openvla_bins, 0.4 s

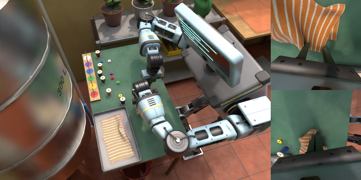R 80 -33 1161, -11 59 80, 95 -17 26, 2. L 28 105 1096, 0 56 83, 14 82 -55, 45. Base. Camera 983, 0 -57 -82

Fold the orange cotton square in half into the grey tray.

128 128 128 128 128 128 10 128 132 134 128 128 128 103 128 128 128
